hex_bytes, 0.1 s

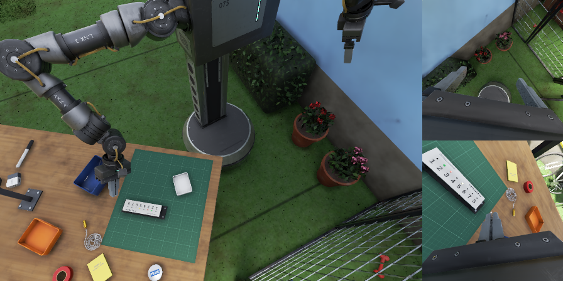R -382 790 192, -18 75 -63, -56 -61 -56, 2. L 449 499 603, 41 91 7, -37 24 -90, 110. Base. Camera 883, -2 89 45, 100 3 0

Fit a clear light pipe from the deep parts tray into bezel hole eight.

85B7E28217C68039C6F5A800800800800800800000800800800
